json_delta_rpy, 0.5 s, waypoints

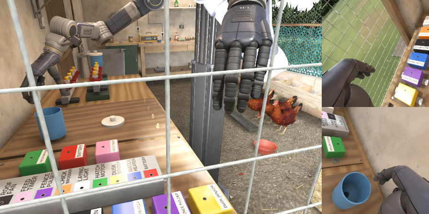R 605 31 1003, 0 0 -100, 89 45 0, 92, tips 15 -7 124, 24 100 126, 6 100 125, -10 40 66, -21 39 59. L 322 552 1109, 0 0 -100, -77 -64 0, 96, tips 15 12 123, 21 -106 124, 4 -106 125, -13 -107 122, -28 -104 102. Base. Camera 578 801 1221, -43 -82 -38, -88 47 -2

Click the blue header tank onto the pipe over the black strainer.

{"right": {"position": {"x": 8.7, "y": 41.7, "z": -11.9}, "rotation": {"roll": 0.2, "pitch": -0.5, "yaw": 0.1}, "grip": 0.94, "thumb": {"thumb_x": 0.1, "thumb_y": 0.4, "thumb_z": -0.1}, "index": {"index_x": -0.1, "index_y": -0.1, "index_z": 0.0}, "middle": {"middle_x": -0.1, "middle_y": 0.2, "middle_z": 0.0}, "ring": {"ring_x": -0.1, "ring_y": 0.0, "ring_z": 0.0}, "little": {"little_x": 0.2, "little_y": -0.3, "little_z": -0.1}}, "left": {"position": {"x": -0.1, "y": -0.4, "z": 0.4}}, "base": {"forward": -0.1, "left": 0.0, "turn_left": 0.0}}
